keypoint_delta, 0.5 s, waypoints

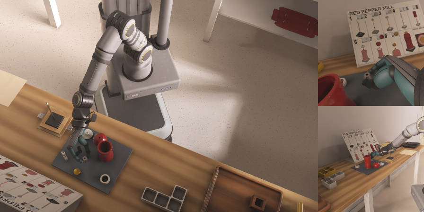R -184 1214 406, 50 58 -65, -79 0 -61, 10, tips 13 24 105, 13 55 106, 5 37 57. Base. Camera 1265, 7 88 46, 100 -8 0

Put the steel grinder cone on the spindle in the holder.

R430411550492498494508498506t500505499i501495498m500500501 B500501500
